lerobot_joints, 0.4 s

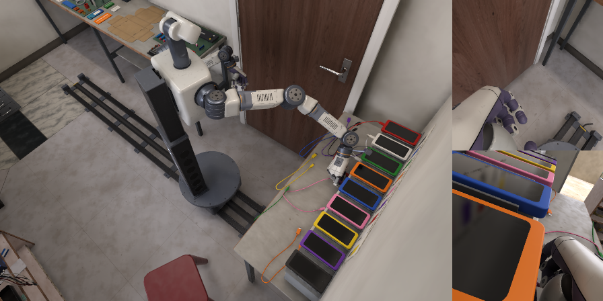R joints 81 20 123 48 23 64 -47, 408 -710 822, -1 -35 -94, -98 -20 9, 2, tips 13 38 105, 17 64 110, 6 45 63, -10 43 56, -22 42 51. L joints 15 27 -27 126 52 -96 54, 364 66 867, -51 -44 -74, -86 21 46, 14, tips 17 -26 106, 17 -67 108, 7 -43 74, -10 -40 66, -21 -39 60. Torso joints 690. Base. Camera -281 -982 2104, 23 50 -84, 82 -56 -10
{"right_j1.pos": 81.3, "right_j2.pos": 19.8, "right_j3.pos": 123.3, "right_j4.pos": 48.1, "right_j5.pos": 23.3, "right_j6.pos": 64.0, "right_j7.pos": -47.5, "right_grip.pos": 2, "right_thumb_x.pos": 12.8, "right_thumb_y.pos": 37.5, "right_thumb_z.pos": 104.8, "right_index_x.pos": 17.3, "right_index_y.pos": 63.6, "right_index_z.pos": 109.8, "right_middle_x.pos": 6.4, "right_middle_y.pos": 44.7, "right_middle_z.pos": 63.3, "right_ring_x.pos": -10.3, "right_ring_y.pos": 42.7, "right_ring_z.pos": 56.3, "right_little_x.pos": -21.8, "right_little_y.pos": 42.0, "right_little_z.pos": 51.2, "left_j1.pos": 14.6, "left_j2.pos": 27.3, "left_j3.pos": -27.3, "left_j4.pos": 126.1, "left_j5.pos": 51.8, "left_j6.pos": -95.9, "left_j7.pos": 54.3, "left_grip.pos": 15, "left_thumb_x.pos": 17.1, "left_thumb_y.pos": -26.2, "left_thumb_z.pos": 106.2, "left_index_x.pos": 17.2, "left_index_y.pos": -67.3, "left_index_z.pos": 107.8, "left_middle_x.pos": 6.5, "left_middle_y.pos": -43.2, "left_middle_z.pos": 74.4, "left_ring_x.pos": -9.7, "left_ring_y.pos": -39.9, "left_ring_z.pos": 65.9, "left_little_x.pos": -21.4, "left_little_y.pos": -38.8, "left_little_z.pos": 59.7, "t1.pos": 690.3, "forward.pos": 0.0, "left.pos": 0.0, "turn_left.pos": 0.0}

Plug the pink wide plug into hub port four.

{"right_j1.pos": 80.5, "right_j2.pos": 21.4, "right_j3.pos": 123.3, "right_j4.pos": 45.0, "right_j5.pos": 23.1, "right_j6.pos": 64.9, "right_j7.pos": -47.6, "right_grip.pos": 0, "right_thumb_x.pos": 20.4, "right_thumb_y.pos": 59.1, "right_thumb_z.pos": 88.8, "right_index_x.pos": 25.3, "right_index_y.pos": 30.7, "right_index_z.pos": 85.8, "right_middle_x.pos": 6.4, "right_middle_y.pos": 44.8, "right_middle_z.pos": 63.9, "right_ring_x.pos": -10.8, "right_ring_y.pos": 42.9, "right_ring_z.pos": 56.6, "right_little_x.pos": -21.0, "right_little_y.pos": 41.7, "right_little_z.pos": 51.4, "left_j1.pos": 15.0, "left_j2.pos": 26.9, "left_j3.pos": -27.8, "left_j4.pos": 125.7, "left_j5.pos": 51.5, "left_j6.pos": -96.1, "left_j7.pos": 54.5, "left_grip.pos": 15, "left_thumb_x.pos": 17.1, "left_thumb_y.pos": -25.6, "left_thumb_z.pos": 106.8, "left_index_x.pos": 17.1, "left_index_y.pos": -67.2, "left_index_z.pos": 107.9, "left_middle_x.pos": 6.6, "left_middle_y.pos": -43.3, "left_middle_z.pos": 74.6, "left_ring_x.pos": -9.7, "left_ring_y.pos": -39.9, "left_ring_z.pos": 65.9, "left_little_x.pos": -20.8, "left_little_y.pos": -38.8, "left_little_z.pos": 59.1, "t1.pos": 690.4, "forward.pos": 0.0, "left.pos": -0.2, "turn_left.pos": 0.0}
